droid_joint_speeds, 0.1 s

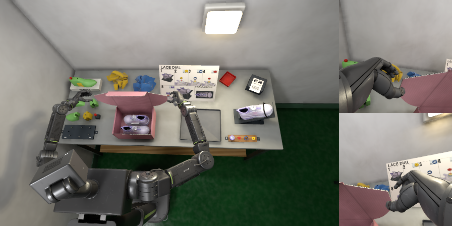R joints 33 54 -37 87 87 -31 37, 615 -265 280, 21 79 -58, 97 -26 0, 23, tips 13 15 104, 13 64 105, 5 36 63, -8 33 55, -18 33 50. L joints 25 42 -16 86 75 -45 33, 619 264 281, 20 -78 -59, -97 -25 0, 36, tips 13 -15 104, 18 -64 106, 4 -64 105, -11 -63 102, -23 -65 92. Torso joints 880. Base. Camera 64 -358 1389, 37 8 -93, 3 -100 -7

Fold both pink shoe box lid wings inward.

[0.08, -0.17, -0.10, -0.02, -0.34, 0.01, 0.28, 0.74, -0.001, 0.023, -0.003, 0.002, -0.037, 0.000, 0.000, 0.000, 0.000, 0.000, 0.000, 0.000, 0.000, 0.000, 0.000, 0.04, -0.14, -0.11, 0.00, -0.22, 0.06, 0.14, 0.59, 0.000, -0.021, 0.000, 0.000, 0.039, -0.010, 0.005, 0.014, -0.001, 0.010, 0.028, 0.000, -0.004, 0.033, -0.001, 0.000, 0.000, 0.000, 0.00]
